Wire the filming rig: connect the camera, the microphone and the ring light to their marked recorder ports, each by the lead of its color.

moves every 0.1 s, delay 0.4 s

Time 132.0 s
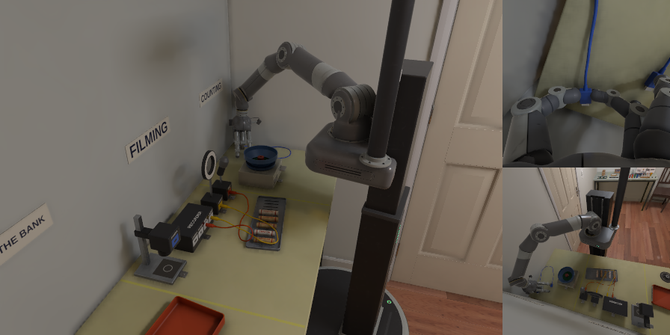C529 R485704671494600493517494402014t500479657i530617663m500517660r470599675e541576615

Ri500492504
Ri500492504
Ri500493504
R500498499
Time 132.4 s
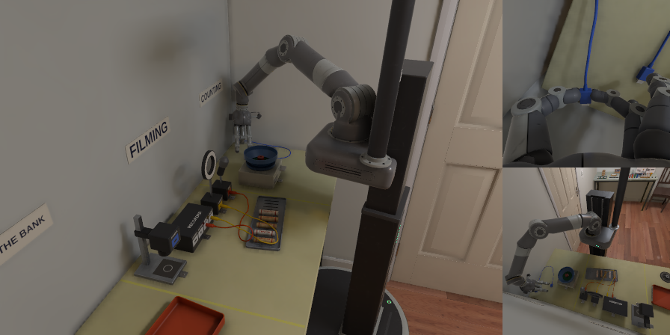C529 R485697671493600495517496401014t500479657i530608669m500517660r470595676e542571614

R499487498i500496502
R499473497500502501500
R499459496500503503500
R499451495499503503500
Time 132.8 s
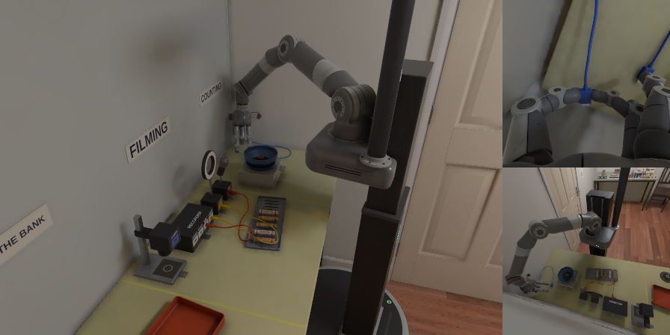C529 R485697671493600495517496401014t500479657i530599673m500517660r470595676e542571614

R498447495499503503500
R497446495499504503500
R498448494499504503500
R498452495499503503500
